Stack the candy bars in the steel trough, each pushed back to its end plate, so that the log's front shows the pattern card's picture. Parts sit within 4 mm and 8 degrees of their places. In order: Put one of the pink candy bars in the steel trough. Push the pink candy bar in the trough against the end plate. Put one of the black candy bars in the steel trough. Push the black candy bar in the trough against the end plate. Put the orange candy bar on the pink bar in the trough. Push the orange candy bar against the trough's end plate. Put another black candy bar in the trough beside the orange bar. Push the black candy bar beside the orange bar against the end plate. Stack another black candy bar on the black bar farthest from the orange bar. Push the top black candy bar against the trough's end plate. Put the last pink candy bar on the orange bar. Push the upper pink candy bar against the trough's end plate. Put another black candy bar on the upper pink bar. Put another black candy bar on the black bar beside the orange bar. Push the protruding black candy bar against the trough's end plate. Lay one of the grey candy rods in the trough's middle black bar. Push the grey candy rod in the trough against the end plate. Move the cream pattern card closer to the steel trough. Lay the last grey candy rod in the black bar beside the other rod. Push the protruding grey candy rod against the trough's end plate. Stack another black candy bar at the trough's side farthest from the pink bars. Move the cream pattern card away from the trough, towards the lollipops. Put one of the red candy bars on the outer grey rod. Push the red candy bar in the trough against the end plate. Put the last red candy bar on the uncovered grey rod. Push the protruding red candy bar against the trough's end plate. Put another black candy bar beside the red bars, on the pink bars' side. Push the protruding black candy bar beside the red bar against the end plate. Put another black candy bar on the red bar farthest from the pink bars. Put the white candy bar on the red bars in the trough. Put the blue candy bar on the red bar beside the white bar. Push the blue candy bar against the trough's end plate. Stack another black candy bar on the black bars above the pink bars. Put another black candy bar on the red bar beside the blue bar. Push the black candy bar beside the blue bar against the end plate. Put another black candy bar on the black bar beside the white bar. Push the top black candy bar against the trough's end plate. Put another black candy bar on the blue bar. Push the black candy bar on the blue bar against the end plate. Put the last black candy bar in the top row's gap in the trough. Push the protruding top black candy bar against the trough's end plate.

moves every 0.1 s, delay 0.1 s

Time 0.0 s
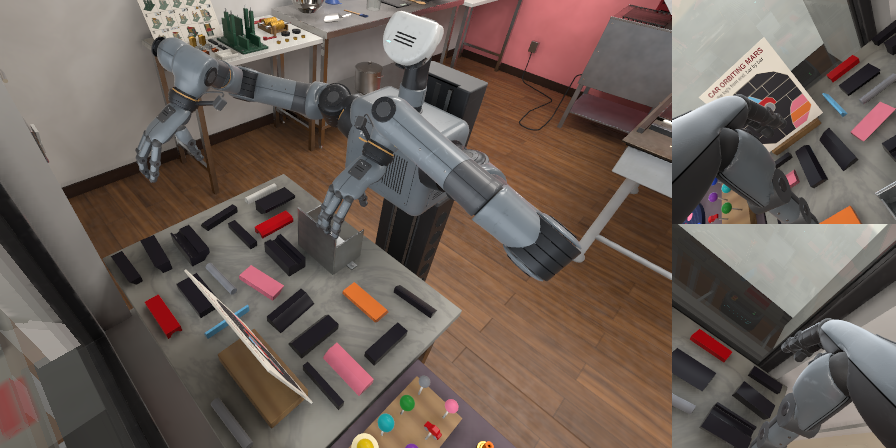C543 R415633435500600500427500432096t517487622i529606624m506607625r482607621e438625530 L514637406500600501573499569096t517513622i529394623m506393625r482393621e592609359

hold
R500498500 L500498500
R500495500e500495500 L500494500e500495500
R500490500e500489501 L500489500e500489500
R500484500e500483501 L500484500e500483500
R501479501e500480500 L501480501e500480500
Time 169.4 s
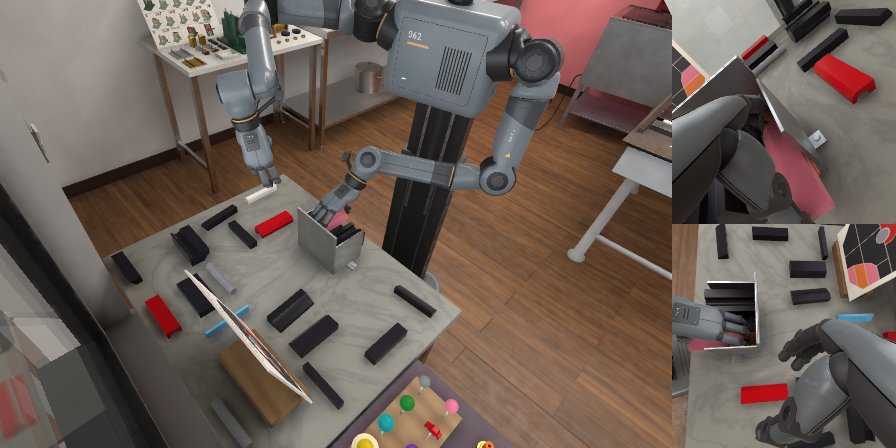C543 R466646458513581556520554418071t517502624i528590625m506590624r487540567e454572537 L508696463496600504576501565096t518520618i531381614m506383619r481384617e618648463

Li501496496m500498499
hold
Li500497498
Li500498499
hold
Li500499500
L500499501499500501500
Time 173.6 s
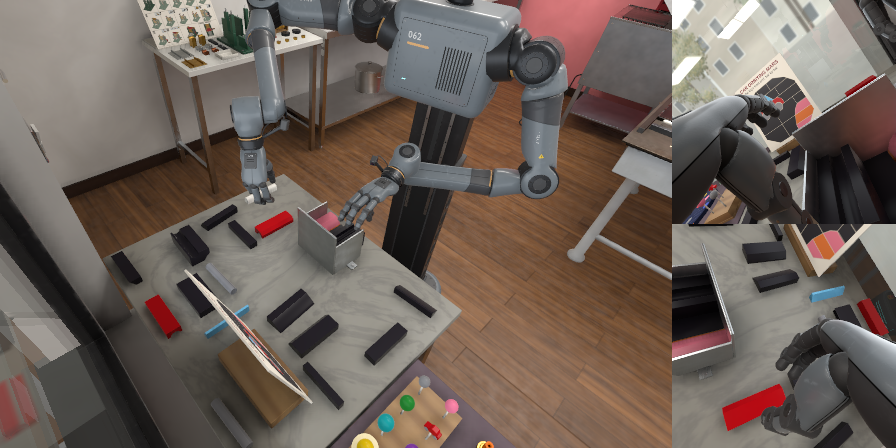C543 R463669461521591534487537408043t517516624i526575625m506575624r487540567e455577547 L527672436470586459550551570096t517526616i531379614m506378615r480378612e642643456

R483522504492514505500t500502500i500499500m500499500 L534488459507489492500e517492495
R480520504493514506500t501510498i500495499m500495499r500500498 L535488459507488492500e514492493
R478519504494513506500t500501500i500499500m500499500r500499500 L535488459507488492500
R476518504494513506500i500501500r500500501 L535488458508488492500
R474517503494513507500r500500501 L534488457509487492500
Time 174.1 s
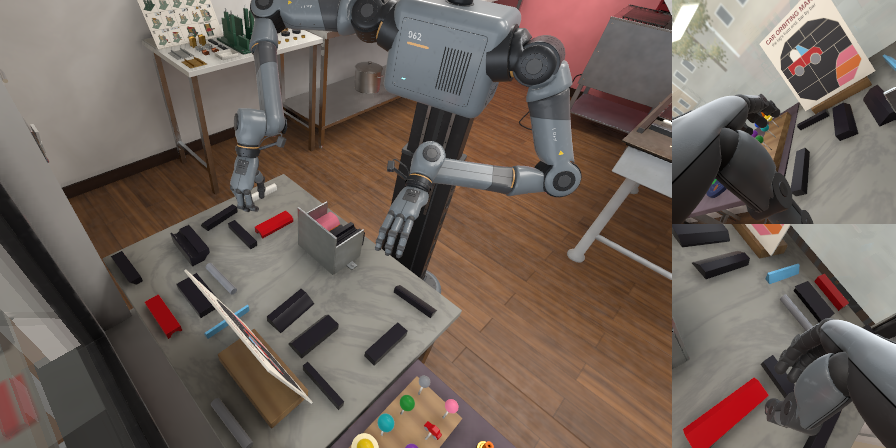C543 R453681463518597516460522411032t517523623i526571624m506572624r487540566e457581553 L547666413491594468540533586096t517526616i531379614m506378615r480378612e651639453

R473518503495514507500 L534489457509487492500e503492487
R472517502495514507500 L533491457509488492500
R474517502495514508500 L533493457508488493500
R477517503496513508500 L532495459508489495500
R484514503497512507500 L528497466507491496500
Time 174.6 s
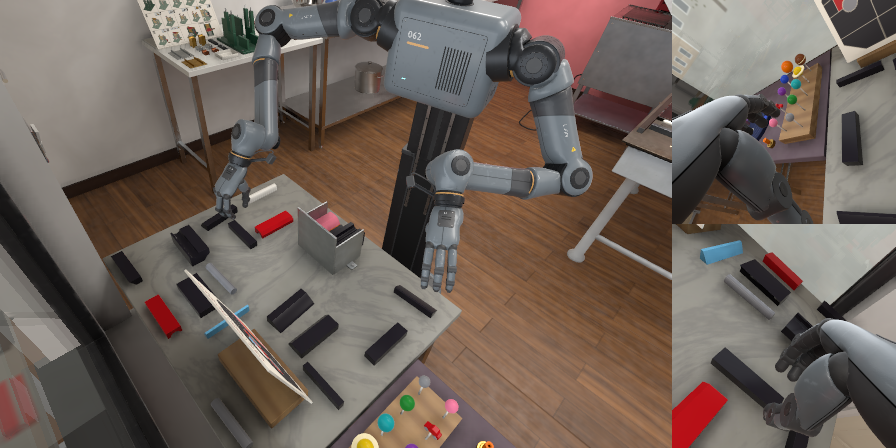C543 R438691464507600504436507423037t517520623i526574624m506574625r487540567e459591556 L567661390509599486522512597096t517527616i531379614m506378615r480378612e653635447

R491511503497510506500 L523499472505493496500e501493490
R496507502498506504500 L514500482503496498500e501495492
L505500493501498499500
R500500500
hold
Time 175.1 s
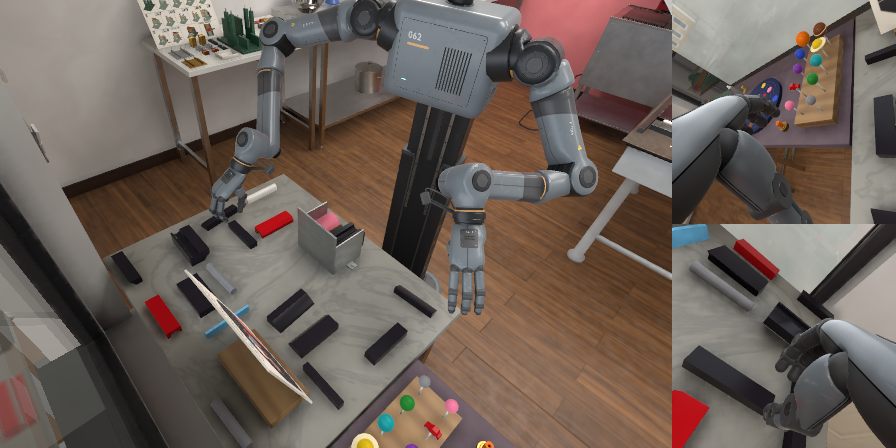C543 R434695464500600500427500431037t517520623i526574624m506574625r487540567e462599557 L575661380514599495514503599096t517527616i531379614m506378615r480378612e653632443

L500500501
hold
R500503499
R500511499
R500519500
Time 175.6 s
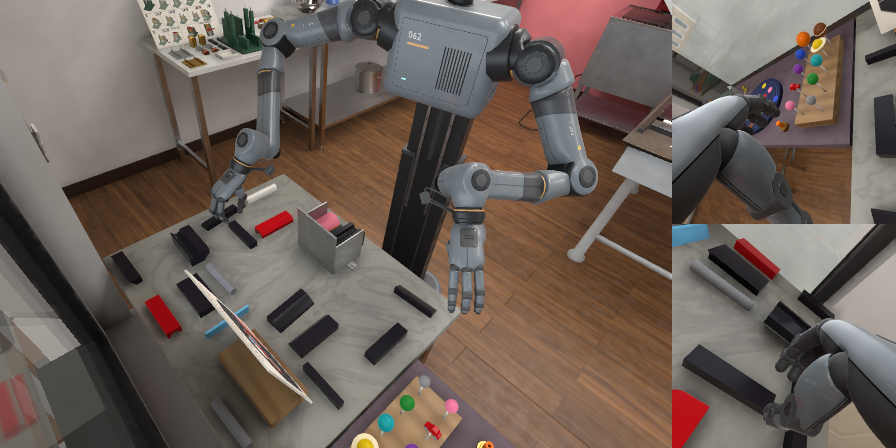C543 R434696464500600500427500431037t517520623i526574624m506574625r487540567e462600557 L575661380514599494514504599096t517527616i531379614m506378615r480378612e653632443

R500523500
R500522500500500501500t500504500i500497500m500496500
R500517500t500505500i500496500m500495500
R500511500t500505500m500495500
R500505500500500500500t500504500i500496500m500495500
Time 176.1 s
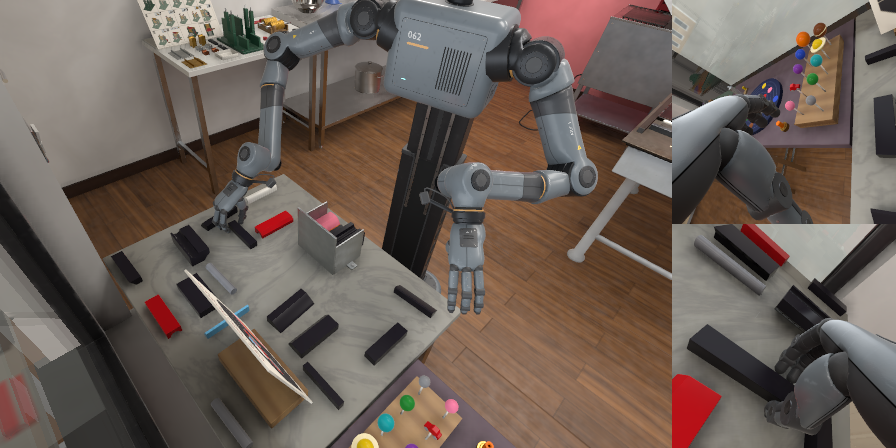C543 R433707464499600500427500431031t517523623i526571624m506570625r487540567e465608555 L575661380514599494514504599096t517527616i531379614m506378615r480378612e653632443

Rt500504500i500496500m500495500
Ri500496500m500495500
R500500500t500504500i500496500m500495500
Rt500499500i500496500m500500499
Ri500496500m500501499
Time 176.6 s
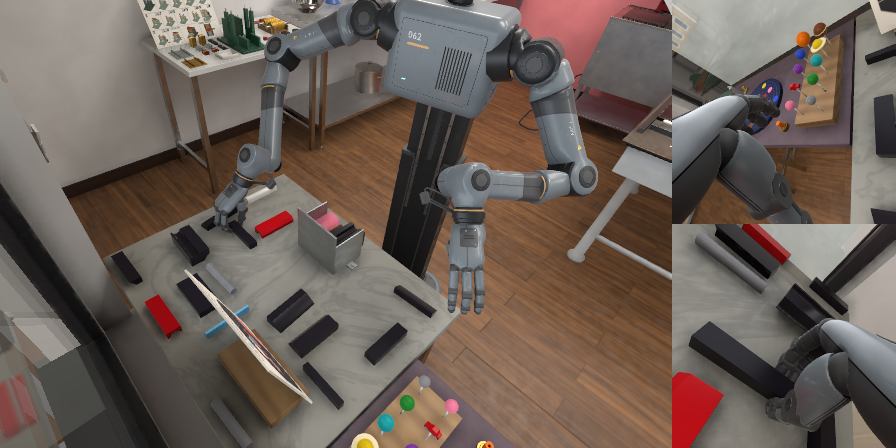C543 R434708464500600500428500431023t517526624i525566624m506565625r487540567e465609554 L575661380514599494514504599096t517527616i531379614m506378615r480378612e653632443

Rt500504499i500499500m500497499
Rt501516496i500495498m500491497r500500498
Rt503527491i499490496m500486495r500500497
Rt504531489i499487496m500485494
Rr500500497
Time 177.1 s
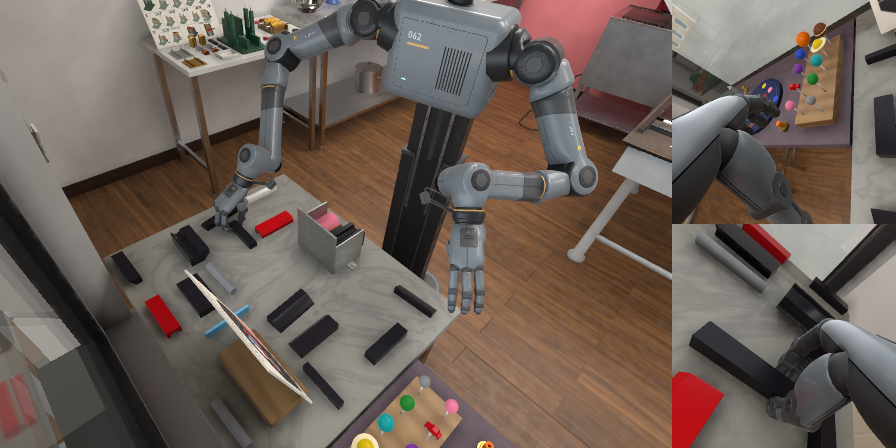C543 R434708464500600500428500431020t517527623i525564624m506563624r487540564e465609554 L575661380514599494514504599096t517527616i531379614m506378615r480378612e653632443

Rr500500497
R500496500
R500486500i499487495r500500497e494486502
R499474499
R496465497500499500500
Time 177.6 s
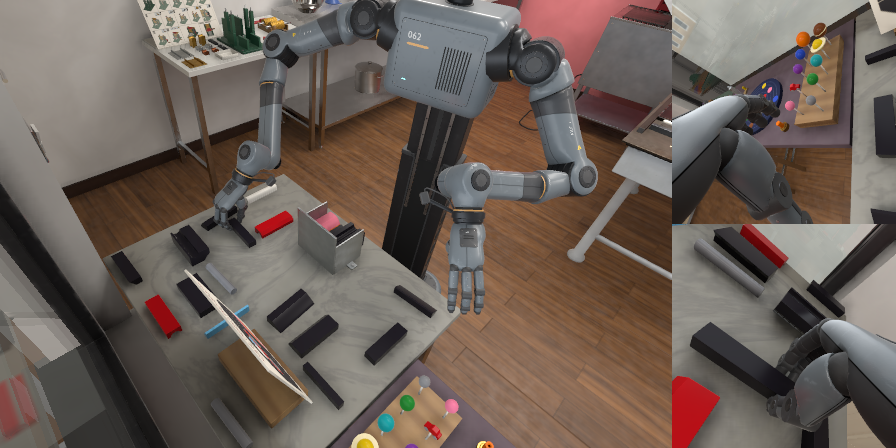C543 R433703464499600500428499431019t517528623i525564624m506563625r487540560e464607555 L575661380514599494514504599096t517527615i531379614m506378615r480378612e653632443

R497461494500496500500r500501498
R503461490501490500500
R510465489501484500500
R515473491500482500500t503528490r500501498
R519481494500481500500
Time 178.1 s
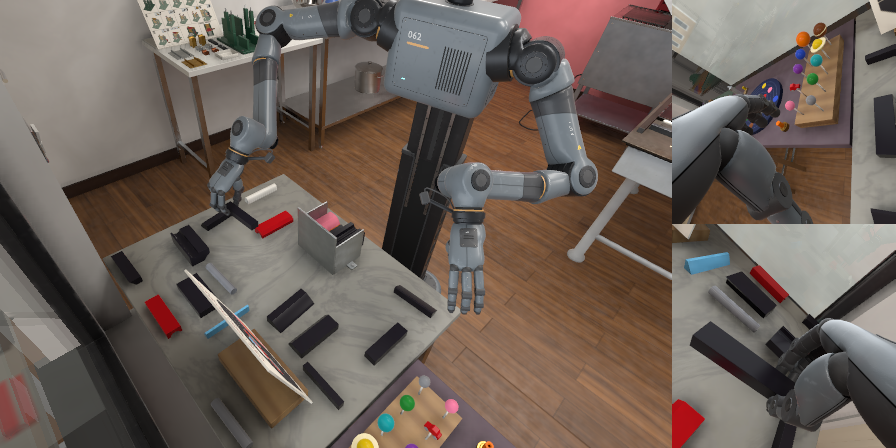C543 R435684460499600500441500419019t517528623i525564624m506563625r487541558e459592557 L575661380514599494514504599096t517527615i531379614m506378615r480378612e653632443

R521485496501481500500
R522487497501481500500
R522488498501481500500
R522490498500481500500
R522491498500481500500
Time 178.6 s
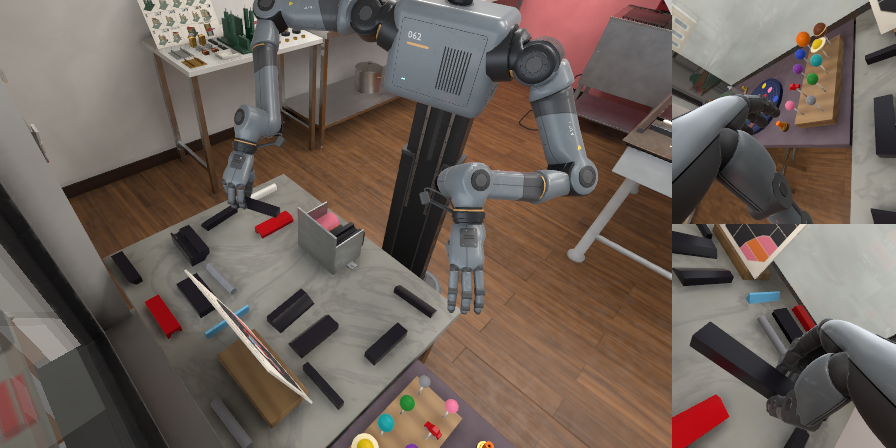C543 R447676458498600501474501403019t517528623i525564624m506563625r487542556e458582557 L575661380514599494514504599096t517527615i531379614m506378615r480378612e653632443

R521492499501482500500
R519492499501484500500
R517493500501485500500
R517495500501485500500
R516496499501486499500
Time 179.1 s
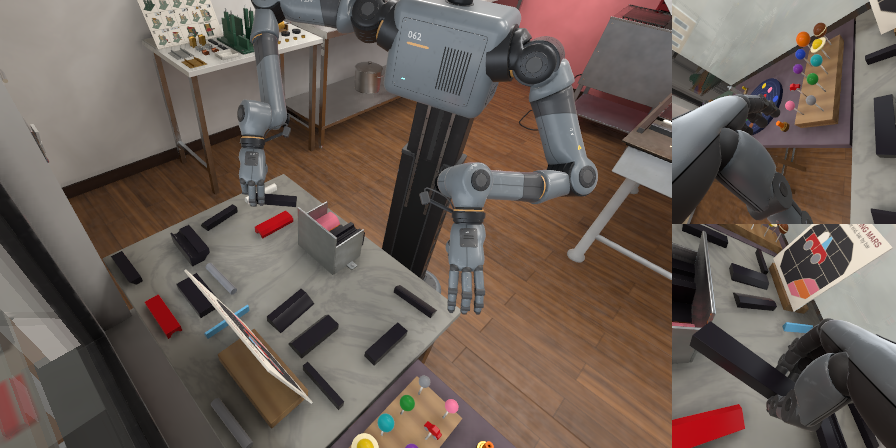C543 R458672458497600502506502400019t517528623i525564624m506563625r487542556e457575555 L575661380514599494514504599096t517527615i531379614m506378615r480378612e653632443

R514495499501487499500e498487491
R513495500500487500500e499489491
R513496500500488500500e499491493
R513497500501488500500
R513496500501488500500i499487496m500485493r500501500
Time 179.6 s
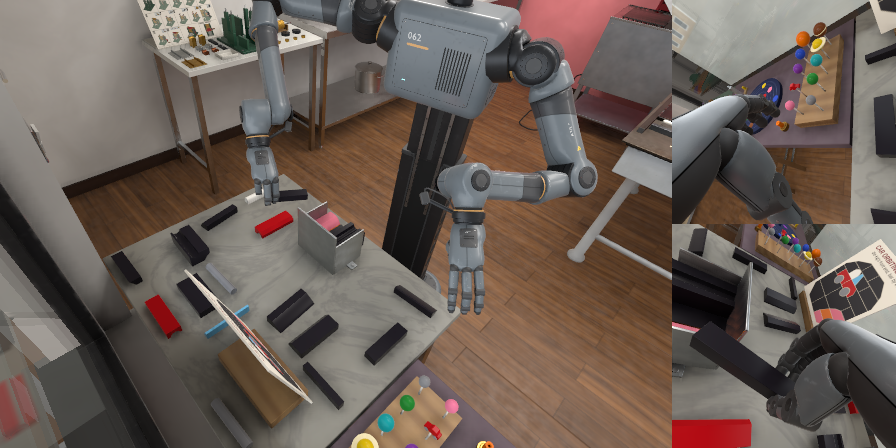C543 R465670457497600502530502405019t517528623i525564624m506563625r487542556e456570551 L575661380514599494514504599096t517527615i531379614m506378615r480378612e653633443

R513497501501488500500
R514496500501487500500
R515496500501485500500
R516496500501484500500
R517496500501483499500
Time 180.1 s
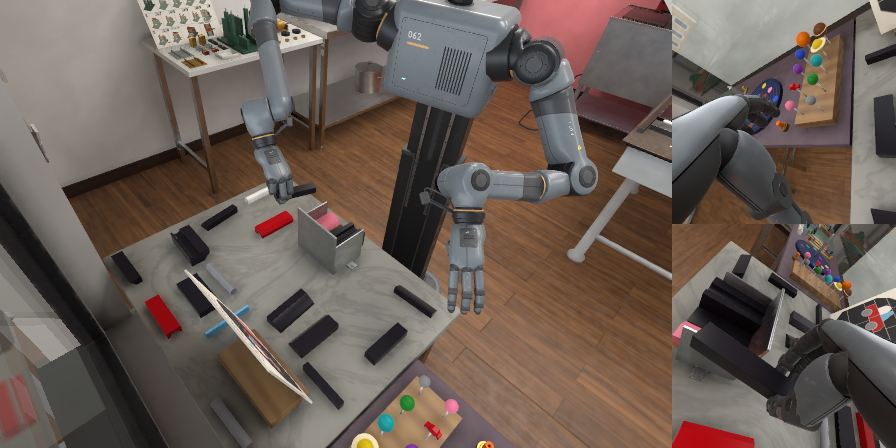C543 R473669457496600503554504416019t517528623i525564624m506563624r486543556e456568548 L575661380514599494514504599096t517527615i531379614m506378615r480378612e653632443

R517496500501482499500
R517496500501481499500
R517497501501481500500
R517497501501481500500
R517496501501482499500
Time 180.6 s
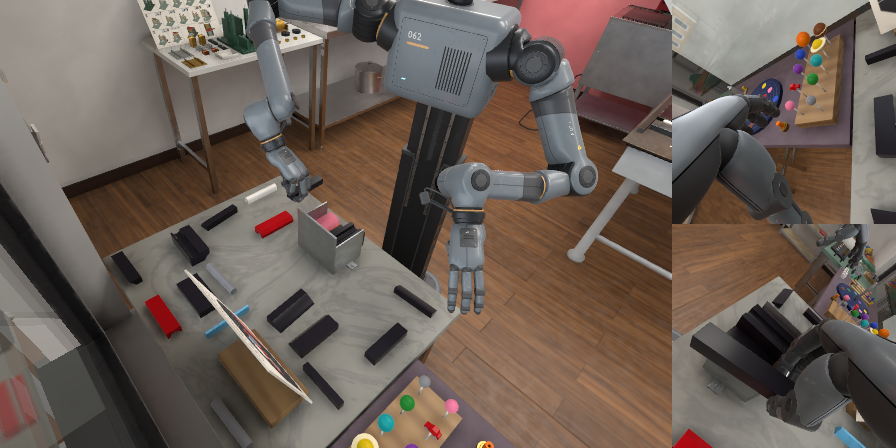C543 R482667458496600503580505440019t517528623i525564624m506563624r486543556e455570543 L575661380514599494514504599096t517527615i531379614m506378615r480378612e653632443

R516496501501482499500e499501486
R515497501501481500500
R516497500501481500500
R515497500501481499500
R513498501501484499500
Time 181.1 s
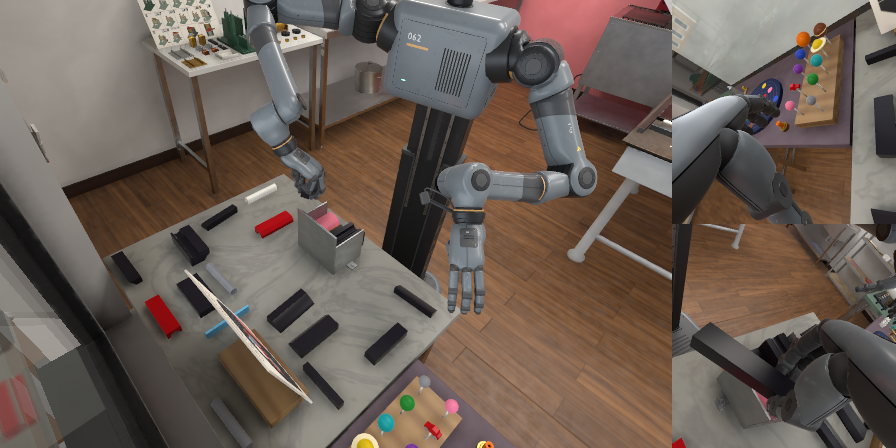C543 R491665458496600503596504472019t517528623i525564624m506563624r486543556e454572536 L575661380514599494514504599096t517527615i531379614m506378615r480378612e653633443

R507499501501491500500
hold
hold
R506499501501492499500
R512498501501484499500
